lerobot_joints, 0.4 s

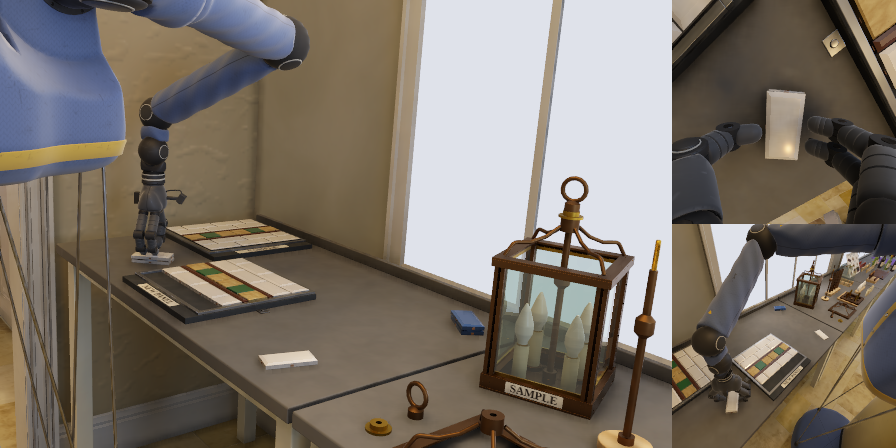R joints 82 -4 -117 91 -64 -8 -25, 591 213 34, 0 -1 -100, -87 -50 0, 53, tips 0 -38 162, 15 37 164, -15 37 164. Torso joints 856. Base. Camera -726 -1179 553, 83 52 -22, 54 -84 6
{"j1.pos": 82.2, "j2.pos": -4.1, "j3.pos": -117.4, "j4.pos": 90.8, "j5.pos": -63.8, "j6.pos": -8.3, "j7.pos": -25.1, "grip.pos": 35, "thumb_x.pos": 0.0, "thumb_y.pos": -38.1, "thumb_z.pos": 162.2, "index_x.pos": 15.2, "index_y.pos": 37.0, "index_z.pos": 163.9, "middle_x.pos": -15.2, "middle_y.pos": 37.4, "middle_z.pos": 163.7, "t1.pos": 855.5, "forward.pos": 0.0, "left.pos": 0.0, "turn_left.pos": 0.0}

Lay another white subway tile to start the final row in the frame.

{"j1.pos": 81.5, "j2.pos": -4.3, "j3.pos": -117.7, "j4.pos": 89.9, "j5.pos": -63.4, "j6.pos": -8.7, "j7.pos": -25.2, "grip.pos": 35, "thumb_x.pos": 0.0, "thumb_y.pos": -38.4, "thumb_z.pos": 162.7, "index_x.pos": 15.2, "index_y.pos": 37.1, "index_z.pos": 164.4, "middle_x.pos": -15.2, "middle_y.pos": 37.7, "middle_z.pos": 164.2, "t1.pos": 855.6, "forward.pos": 0.0, "left.pos": 0.0, "turn_left.pos": 0.0}
